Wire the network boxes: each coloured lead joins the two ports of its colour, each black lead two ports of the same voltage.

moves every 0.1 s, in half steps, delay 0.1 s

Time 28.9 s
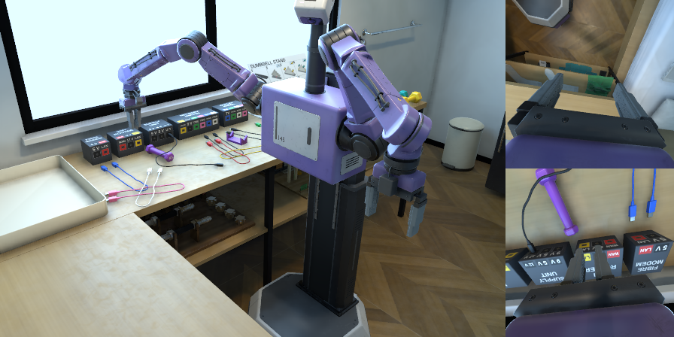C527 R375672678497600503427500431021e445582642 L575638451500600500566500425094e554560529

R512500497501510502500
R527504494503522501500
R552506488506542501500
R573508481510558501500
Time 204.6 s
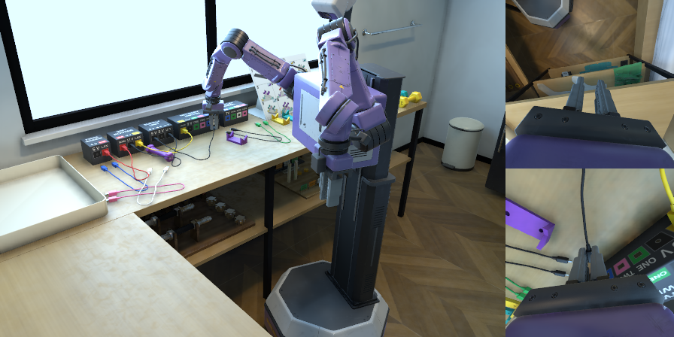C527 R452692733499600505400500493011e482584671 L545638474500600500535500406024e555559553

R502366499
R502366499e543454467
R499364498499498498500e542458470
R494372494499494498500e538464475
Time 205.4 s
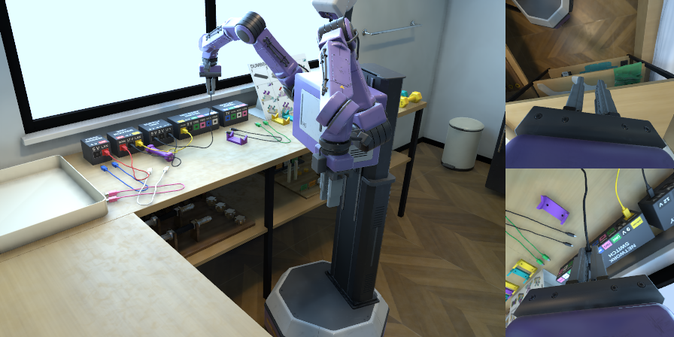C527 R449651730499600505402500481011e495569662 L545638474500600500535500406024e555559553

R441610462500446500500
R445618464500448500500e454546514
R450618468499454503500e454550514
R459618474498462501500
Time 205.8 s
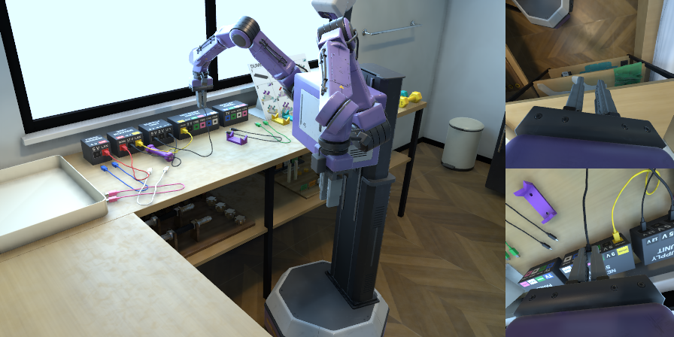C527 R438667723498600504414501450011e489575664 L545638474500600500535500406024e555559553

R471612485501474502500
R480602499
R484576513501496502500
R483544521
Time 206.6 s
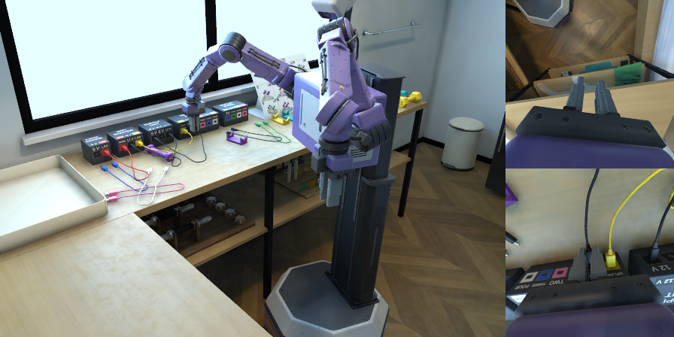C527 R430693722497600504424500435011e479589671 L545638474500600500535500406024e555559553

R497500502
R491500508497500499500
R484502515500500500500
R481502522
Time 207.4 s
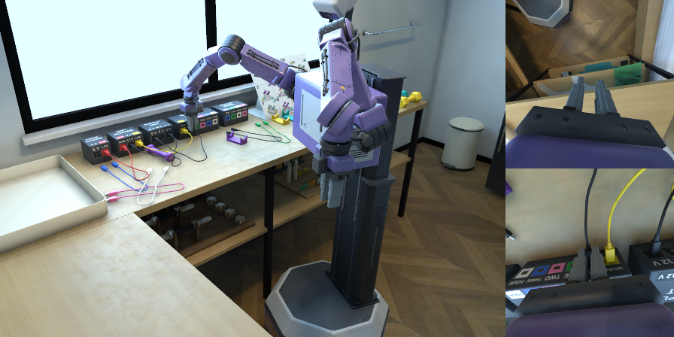C527 R427693725498600504424501434011e477592674 L546639473500600500535500406024e555559553

R490500511
R494500506502500503500
R499500503501500502500
R503500498500500500500 L496498505
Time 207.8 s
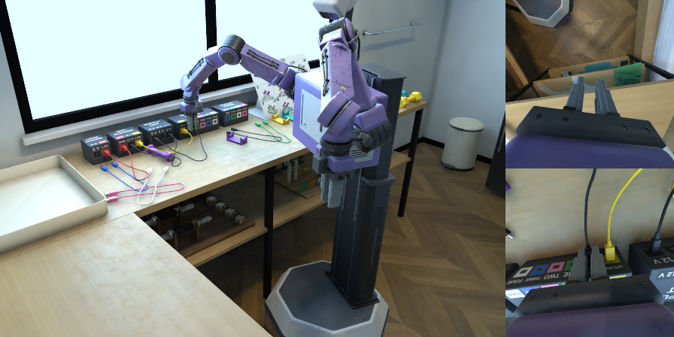C527 R427693725497600503425500434011e477592675 L546639473500600500535500406024e555559553

hold
R504500495 L501500502
hold
L503500498
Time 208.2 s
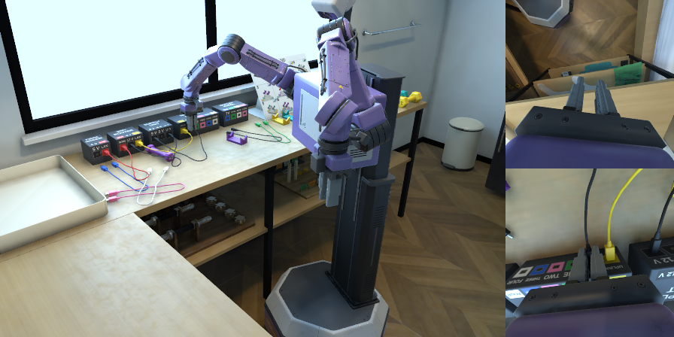C527 R427693725496600504425500434011e478591674 L545638474500600500535500406024e555559553

hold
R504500495499500498510
hold
hold
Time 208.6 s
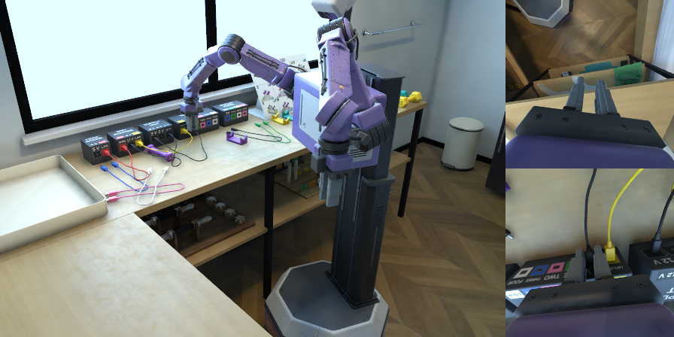C527 R427693725497600504425500434021e478591674 L545638474500600500535500406024e555559553

R500498500
R500496500
R505484497e502492489
R512466492
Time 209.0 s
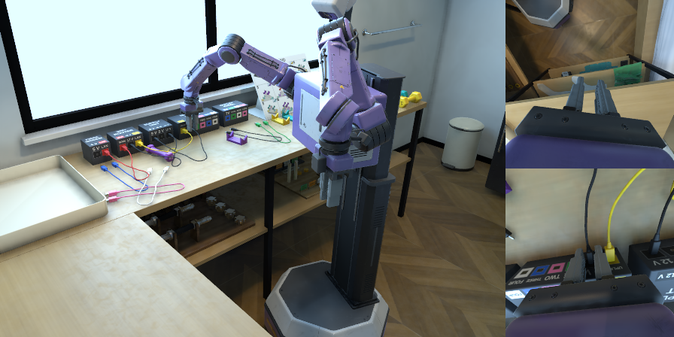C527 R427693725497600503425500434021e478591674 L545638474500600500535500406024e555559553

R533448492
R559442502
R589456523500498500500
R610478543
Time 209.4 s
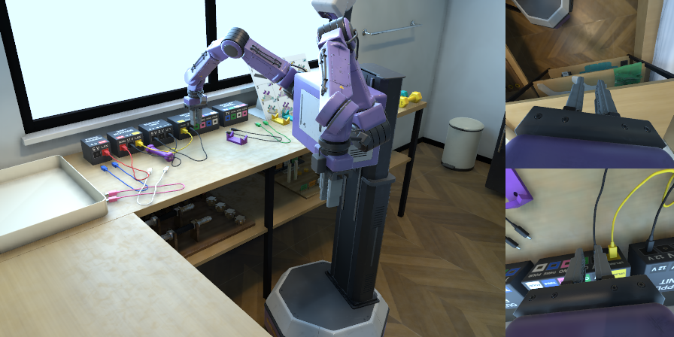C527 R434685724497600504425500434021e481584671 L545638474500600500535500406024e555559553

R620494555499496498500e538460528
R624500558e535466532
R624500558500496500500e536470536
R624500558
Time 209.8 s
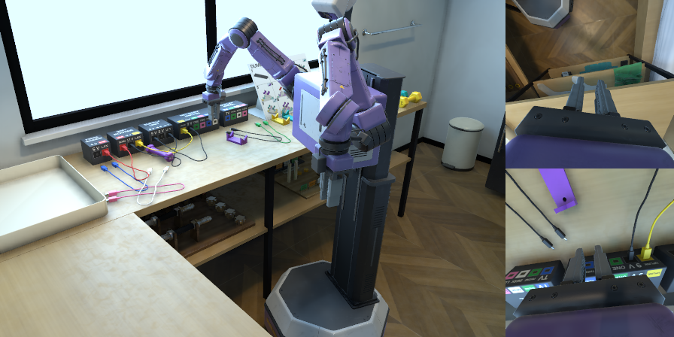C527 R454683734497600503426500433021e489576675 L545638474500600500535500406024e555559553

R624498558502496499500
R624498558
R625498559
R624500558500498500500
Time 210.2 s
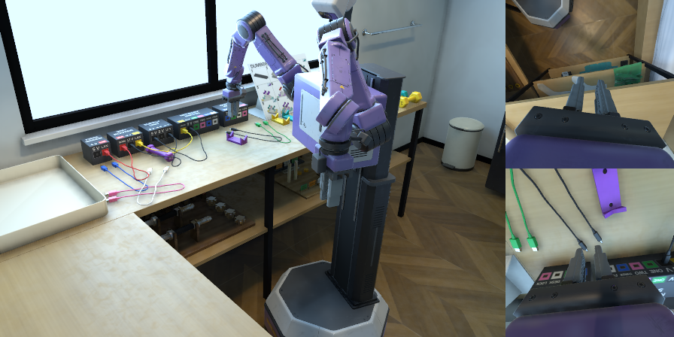C527 R476683745496600503427500431021e496571683 L545638474500600500535500406024e555559553

R624498558500496500500e542490554
R624500558e529498548
R624498558501496497500e510512541
R622498559e503520541
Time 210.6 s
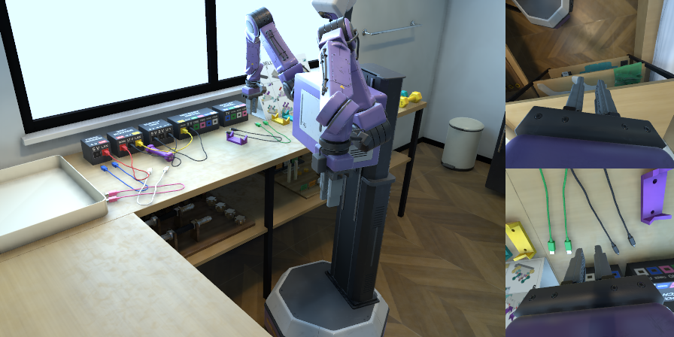C527 R498683755496600503429499430021e503568693 L545638474500600500535500406024e555559553

R622498559502496499500e498528544
R622498559e495534551
R625498559502498499500e497540557
R623498560502498499500e503544563
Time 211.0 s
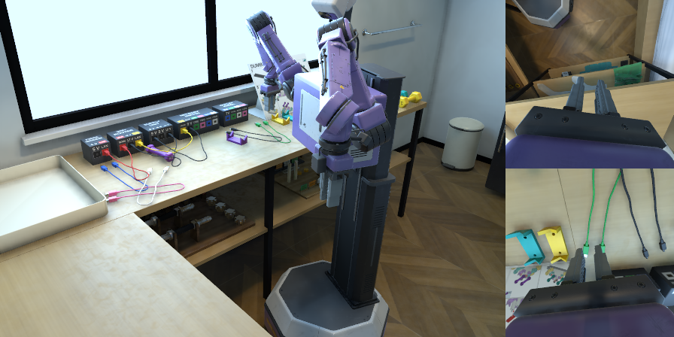C527 R519682766496600503430499428021e504573701 L545638474500600500535500406024e555559553

R624500558502496499500e506554568
R621498557e507562569
R621498557e513570571
R616498556502498499500e516576571
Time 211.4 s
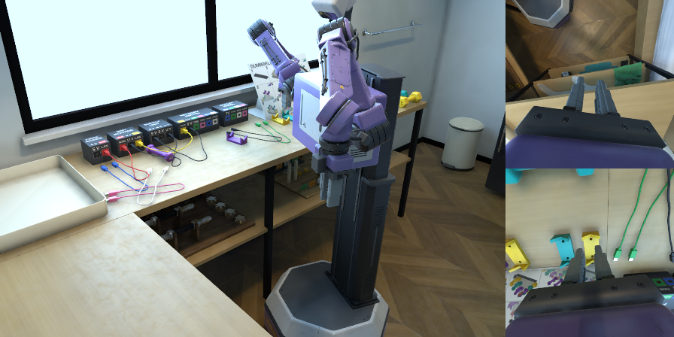C527 R540682777496600503432499427021e504581713 L545638474500600500535500406024e555559553

R595500543e515572559
R569500532502498499500e510556541
R535500517e505534523
R514498507e501516509
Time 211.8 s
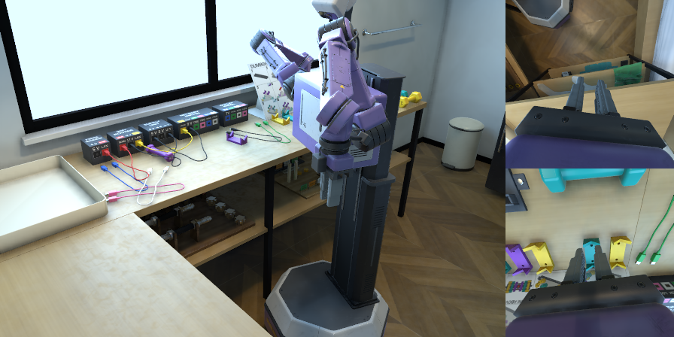C527 R556682784496600503432500426021e507594724 L545638474500600500535500406024e555559553

hold
R499500498500500500500
hold
hold
B500500509
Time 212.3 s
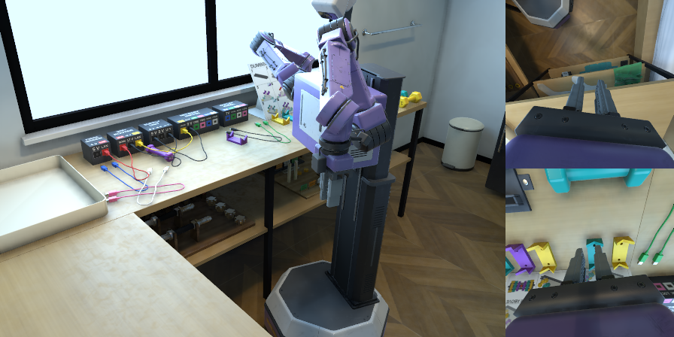C527 R557682785496600504433500426021e507596725 L545638474500600500535500406024e555559553

B500500525
L502500499 B500500544
R498498497 B500500559
R496498498 L503500498 B500500568
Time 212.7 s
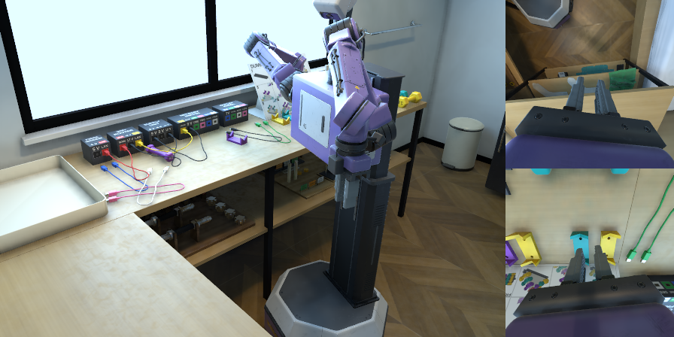C527 R543682783496600503439500421021e501596720 L557638472500600500542500409024e559559552

R497498499500498500500 B500500571
B500500567
B500500558
B500500545
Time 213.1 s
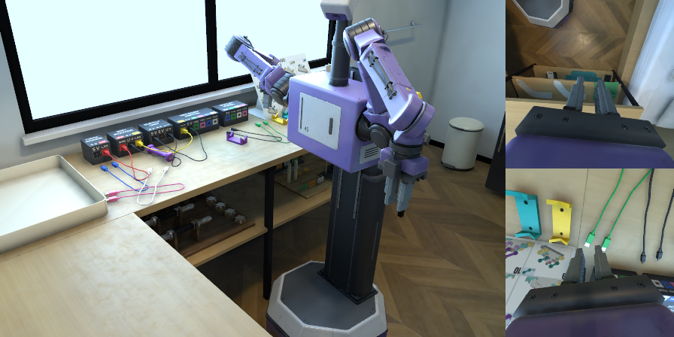C527 R511682772495600502456500410021e482596703 L586638470500600500559500419024e572559549

R503502501 B500500529
L498500501 B502500512
R504502502500502500500 L496500501 B511500501
R501500502 B526500498
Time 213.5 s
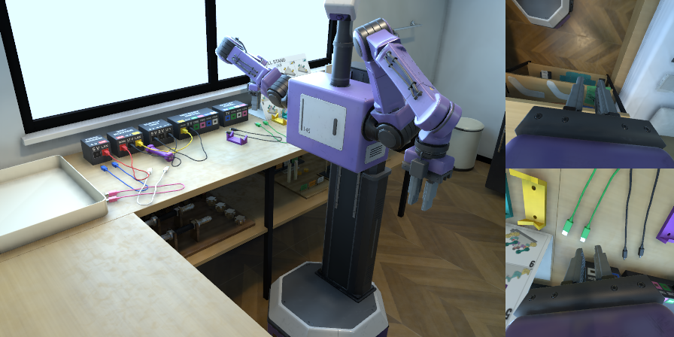C527 R500682766495600502463500407021e474596693 L597638471500600500565500424024e579559549

B541500499
B552500500
B558500500
B558500500
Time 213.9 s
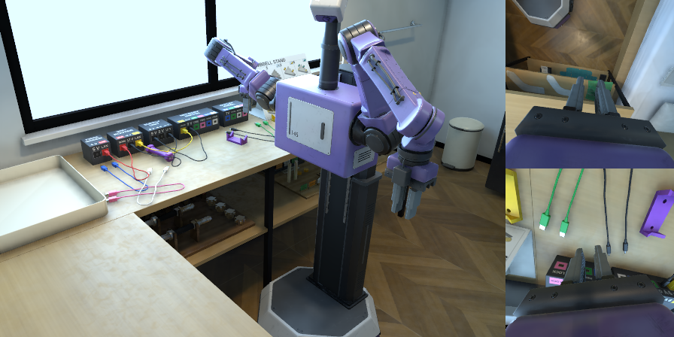C527 R487682755495600502462500408021e463596684 L582638459500600500565500424024e567559539

B552500500
B541500500
B526500500
hold
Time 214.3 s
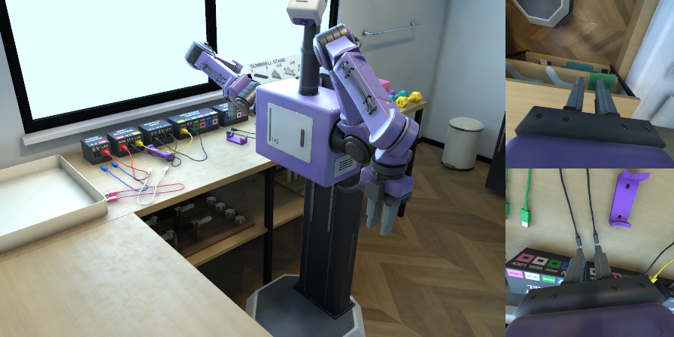C527 R472682742496600502462500408021e447596670 L567639446501600501565500424024e551559525

hold
hold
hold
hold
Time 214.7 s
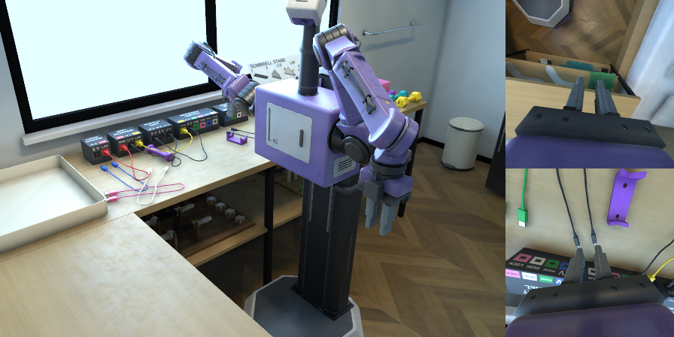C527 R472682742495600502462500408021e445596668 L567638446500600500565500424024e549559523

hold
hold
hold
hold
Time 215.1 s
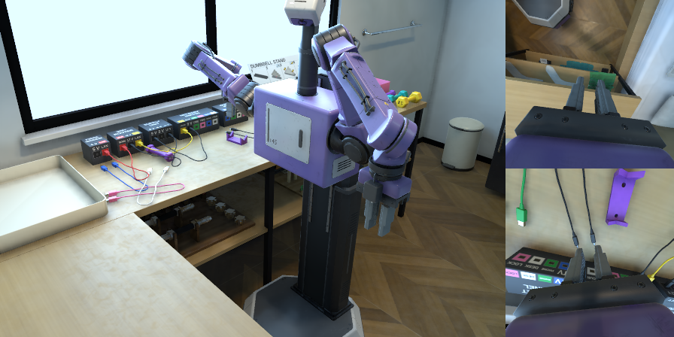C527 R471682742495600502462500408021e445596668 L567638445500600500565500424024e549559523

hold
R498514497500500500505
R497532495
R495556492
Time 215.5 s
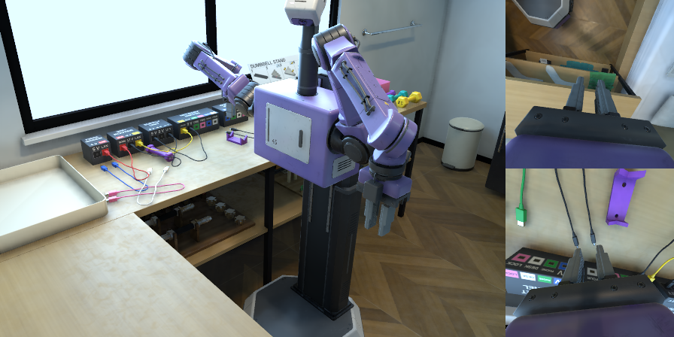C527 R471683741495600502462500408026e445596668 L567638445500600500565500424024e549559524

R495572492
R493578490
R495574492
R495560496
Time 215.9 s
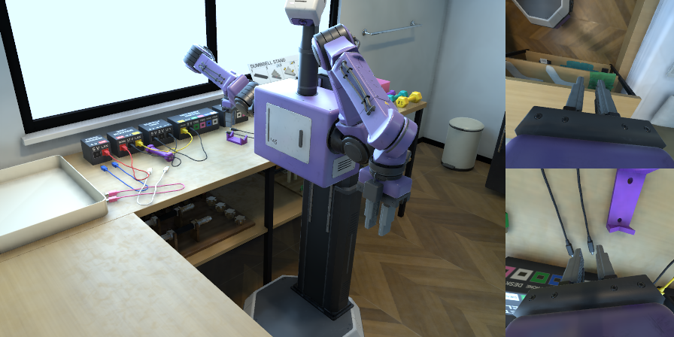C527 R470695740495600502462500408026e445599670 L567638445500600500565500424024e549559524

R499546498
R500528500
hold
hold
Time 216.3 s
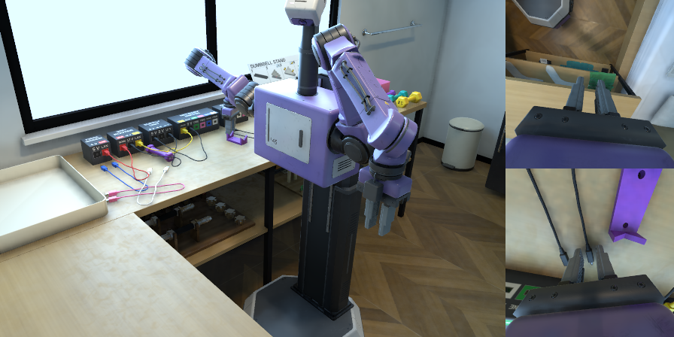C527 R470703740495600502462500408026e445603673 L567638445500600500565500424024e549559523

hold
R500500500500500500474
hold
hold
hold
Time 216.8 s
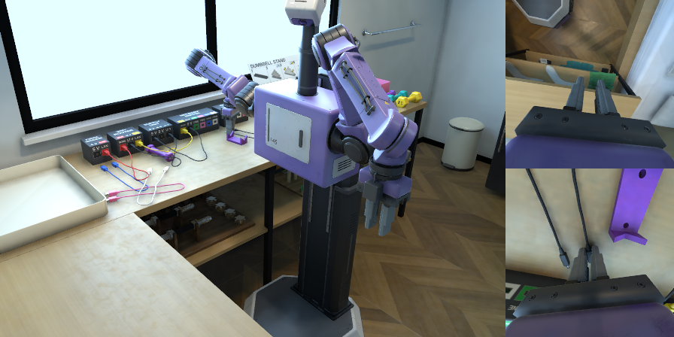C527 R470703740495600502462500408011e445603673 L567638445500600500565500424024e549559524

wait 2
R500484500
R500464500
R500430500
R500402500
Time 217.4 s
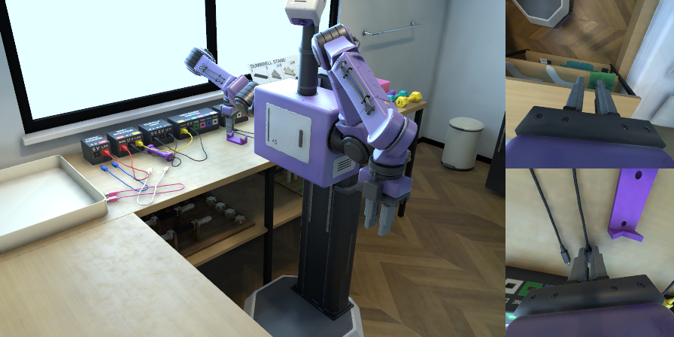C527 R470700740495600502462500408011e445602672 L567638446500600500565500424024e549559524

R502382499
R502374499
R502372499e499458465
R499372498e501460466
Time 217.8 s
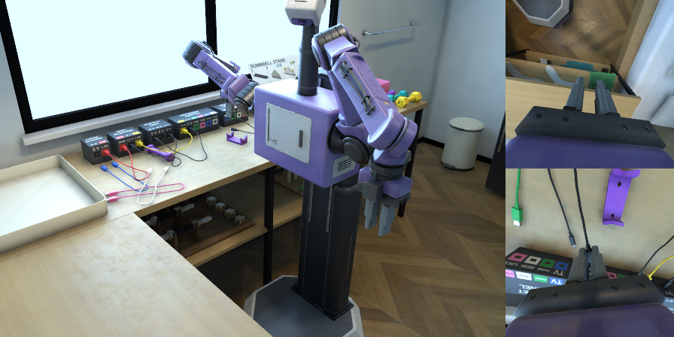C527 R470679740495600502462500408011e445594667 L567638445500600500565500424024e549559524

R492374496500502500500e503460465
R481378489500504500500e505456461
R459392474500512500500e498458446
R437414458498518501500e488464431
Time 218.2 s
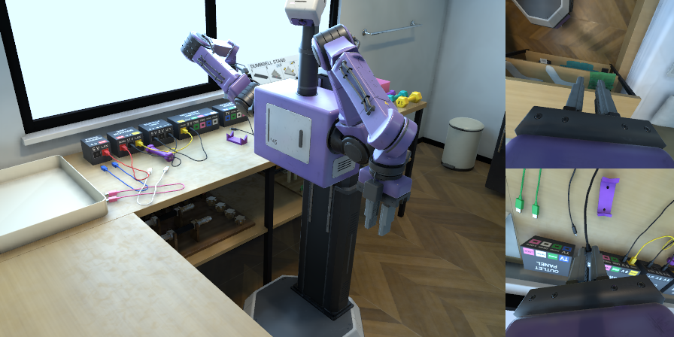C527 R468657739495600503460501408011e445586660 L567638445500600500565500424024e549559524

R414448442498526501500e479474421
R401480433498528501500e473486415
R393504429498530501500e473496415
R393516429498530501500e474504417
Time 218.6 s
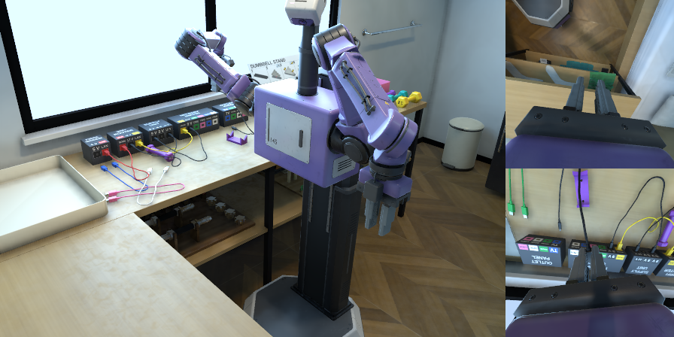C527 R454648728495600504447501415011e442581647 L567638445500600500565500424024e549559524

R393520429498532501500e479506421
R395524430498530501500e481510424
R396530429500528500500e484512429
R397538431501524502500e484518436
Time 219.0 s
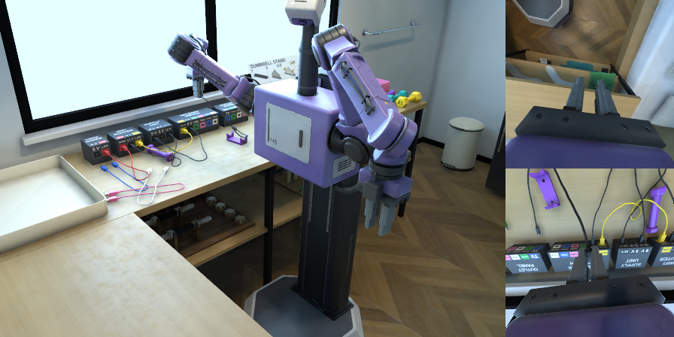C527 R435652716496600504432500427011e438582632 L567638445500600500565500424024e549559524

R401548433501518502500e484522443
R406558437499512503500e485526452
R411568441498506501500e485530462
R416578445e483534470
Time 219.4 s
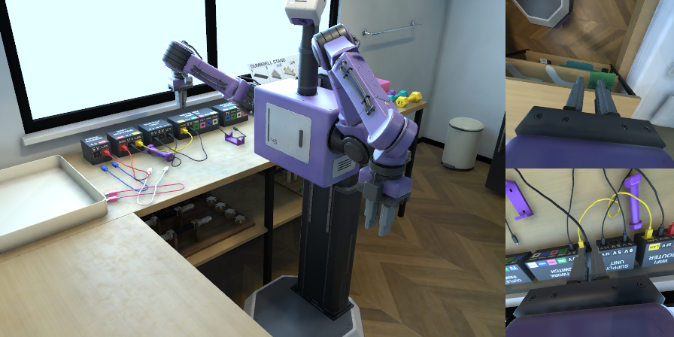C527 R418660704496600505425501434011e436586621 L567638445500600500565500424024e549559524

R427584455e481538482
R442590466e480540492
R462590482e481540503
R477588494e482540512
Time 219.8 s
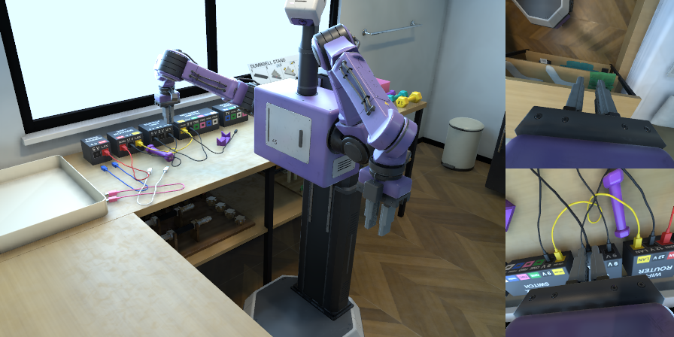C527 R406675696497600505424501435011e432593617 L567638445500600500565500424024e549559523

R487572502e484534515
R493556504
R497532502
hold
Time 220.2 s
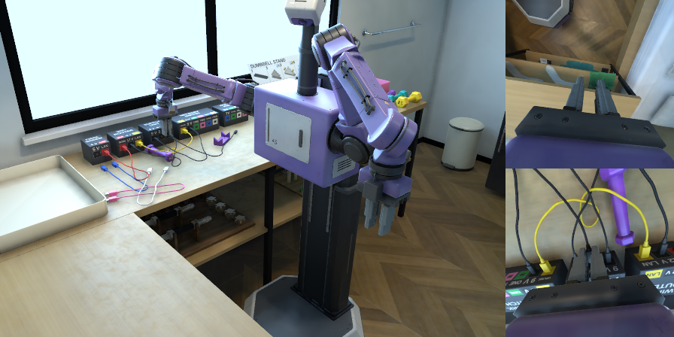C527 R403688696496600504424500435011e429599619 L567638445500600500565500424024e549559524

hold
hold
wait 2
R498508504
R496518508
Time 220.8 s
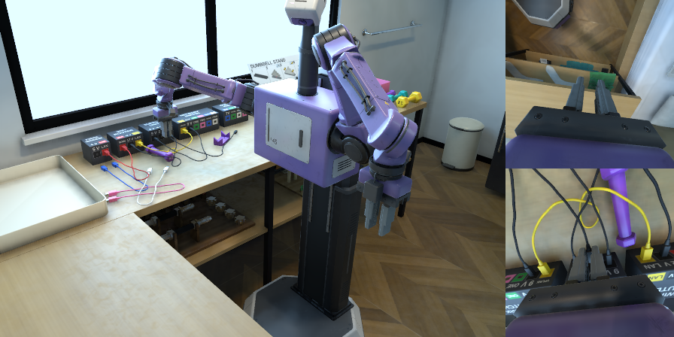C527 R403689696496600505424500435011e429600620 L567638445500600500565500424024e549559523

R492524513
R488522515
R487514516
R485506517
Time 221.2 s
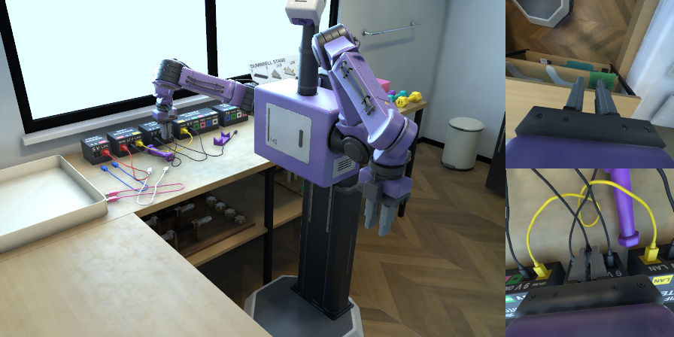C527 R402692697496600504424500435011e428602623 L567638445500600500565500424024e549559523

R484502520501500502500
R483500521502500503500
R481500522
R480500525505502504500
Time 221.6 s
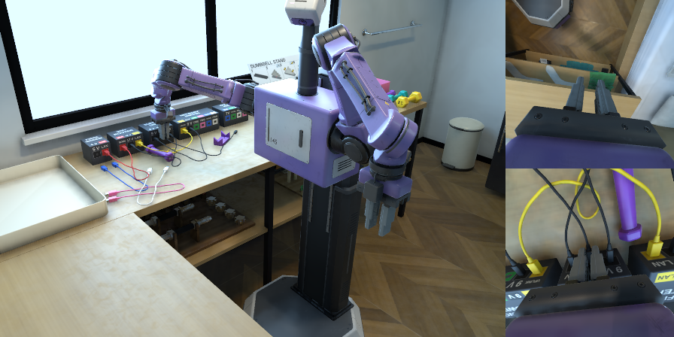C527 R400693700496600504424500434011e428603626 L567638445500600500565500424024e549559523

Re497512502
hold
R487500513505500504500
R493500507504500502500
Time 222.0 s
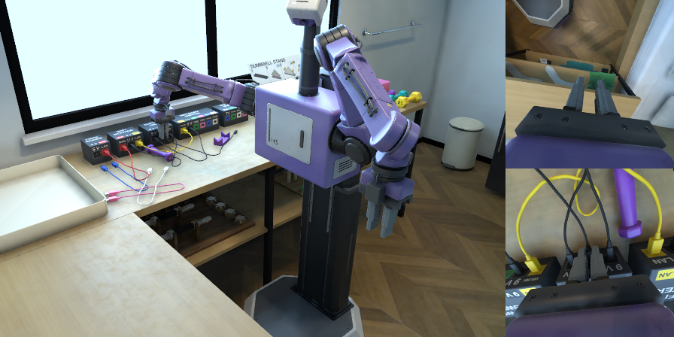C527 R399693701496600504424500434011e427605628 L567639445500600501565501424024e549559523

R498500504
R502498499501502502500
R502498499
hold
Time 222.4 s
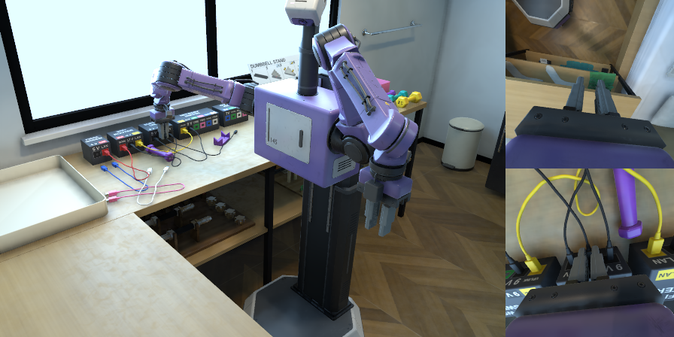C527 R399693701496600504424500434011e427604626 L567638445500600500565500424024e549559523

hold
hold
R503498501500500500510
hold
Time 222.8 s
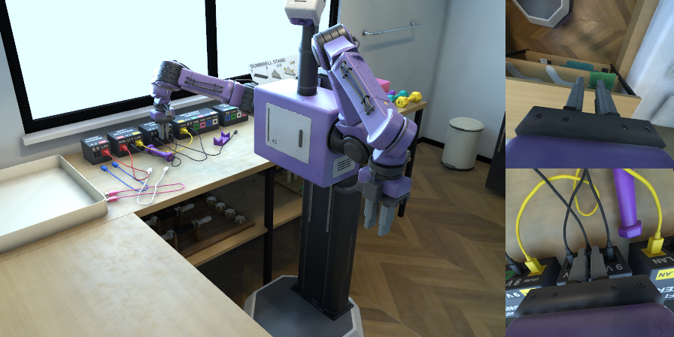C527 R399693701496600504424500435013e427604626 L566638445500600500565500424024e549559523

hold
hold
R502494496
R504480492
R518460491500498500505
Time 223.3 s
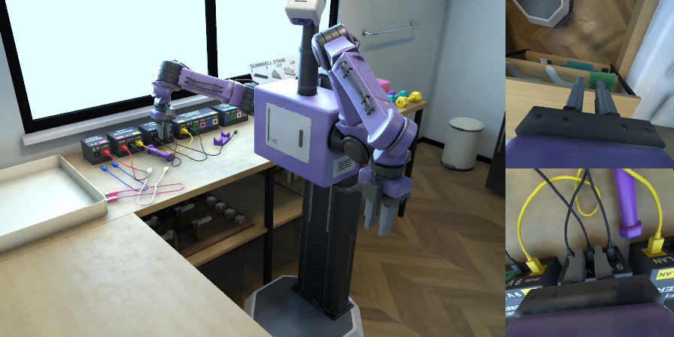C527 R399693701496600504424500435021e427604626 L567638445500600500565500424024e549559523

R538444492500494500500
R564446503499488498500e513466484
R588464521498482497500e509478503
R606486538498476497500e505488523
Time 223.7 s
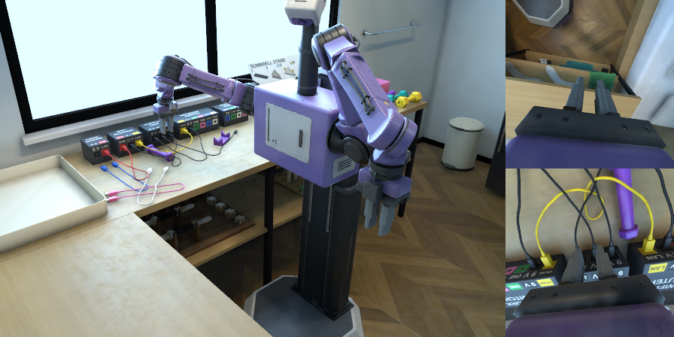C527 R405685700496600504426500432026e430598623 L567638445500600500565500424024e549559524

R614498547498474497500e504492538
R617502550498474497500e504494546
R616500549498474497500e503498553
R617500547498474497500e504502557
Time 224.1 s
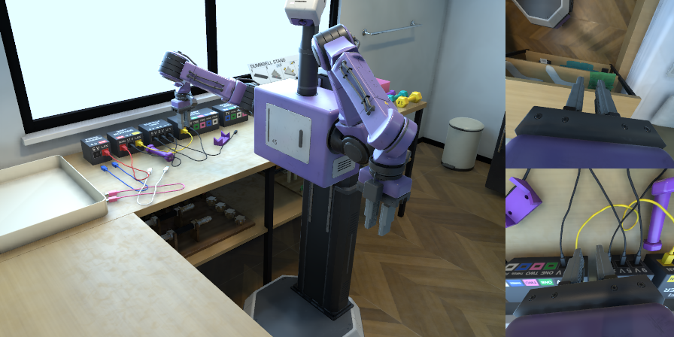C527 R424683707497600502437500422026e430596628 L567638445500600500565500424024e549559524

R617500547499472496500e505506559
R618500549501472497500e508510564
R617500550501472497500e511514567
R613508548501474497500e511522572
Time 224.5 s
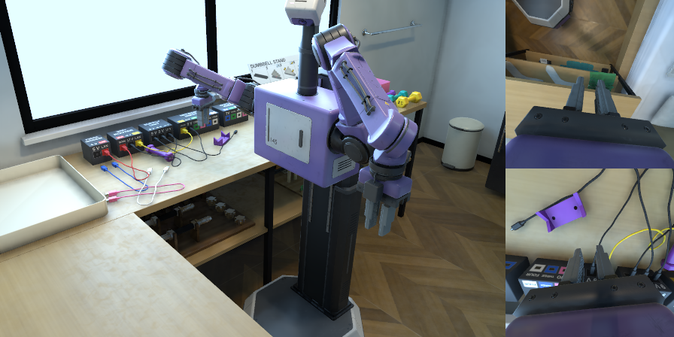C527 R444683716498600501451500413026e431597639 L567638445500600500565500424024e549559523

R604520542499476496500
R581534533501482497500
R549540520501488497500
R521534510
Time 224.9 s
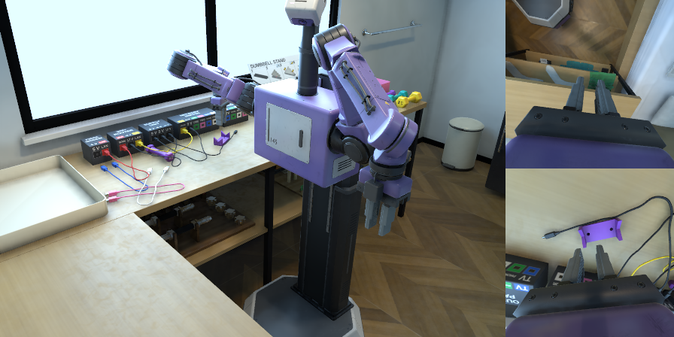C527 R462686724499600501464500407026e433601652 L567638445500600500565500424024e549559523

R506520501
hold
hold
R500500500
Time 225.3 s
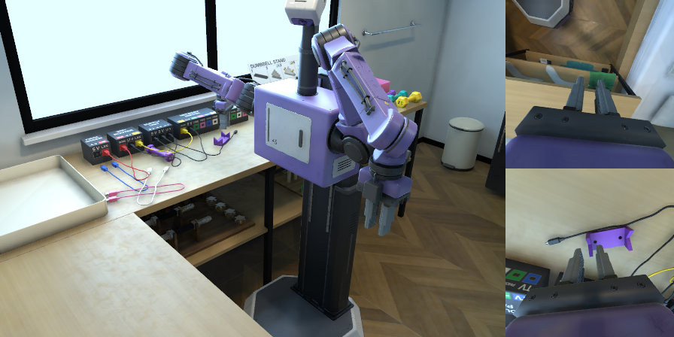C527 R465690726500600501467501406026e434603655 L567638445500600500565500424024e549559523

hold
R500506500
R500516500
R500530500498500501500
